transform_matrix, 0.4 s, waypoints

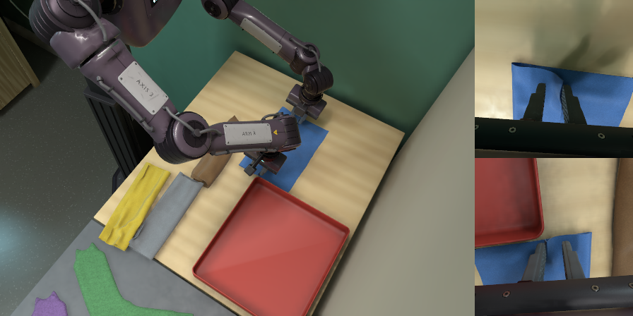R 409 -59 830, -15 2 -99, -98 15 15, 22. L 455 165 831, -15 2 -99, 98 -15 -15, 22. Base. Camera 561 -633 1957, -17 45 -88, 92 40 2
right matrix: -0.155 -0.976 -0.153 0.409 -0.988 0.153 0.022 -0.059 0.002 0.154 -0.988 0.830; gripper: 0.022
left matrix: 0.156 0.976 -0.149 0.455 0.988 -0.155 0.023 0.165 -0.001 -0.151 -0.989 0.831; gripper: 0.022
base: 0.000 0.000 0.000

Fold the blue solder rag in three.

right matrix: -0.154 -0.981 -0.115 0.417 -0.988 0.154 0.012 -0.060 0.006 0.116 -0.993 0.830; gripper: 0.033
left matrix: 0.156 0.981 -0.116 0.463 0.988 -0.155 0.020 0.164 0.002 -0.117 -0.993 0.829; gripper: 0.033
base: 0.000 0.000 0.001
